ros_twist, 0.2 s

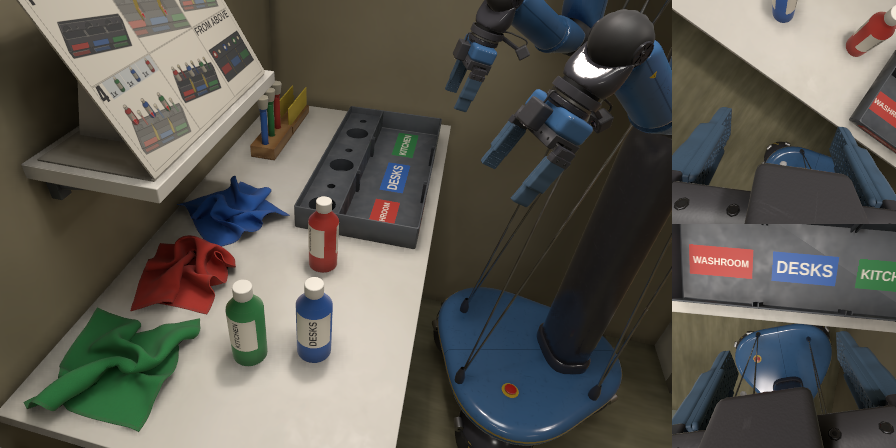R 331 -89 258, 26 0 -97, 0 -100 0, 94. L 354 336 313, 46 8 -88, 17 -99 0, 94. Base. Camera 631 956 704, -3 -79 -62, -100 1 3

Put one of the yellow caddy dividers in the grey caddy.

right_twist: {linear: {x: 0.000, y: 0.000, z: 0.000}, angular: {x: 0.00, y: 0.00, z: 0.00}}
right_gripper: {position: 0.094}
left_twist: {linear: {x: 0.000, y: 0.000, z: 0.000}, angular: {x: 0.00, y: 0.00, z: 0.00}}
left_gripper: {position: 0.094}
cmd_vel: {linear: {x: 0.119, y: -0.016}, angular: {z: -0.16}}
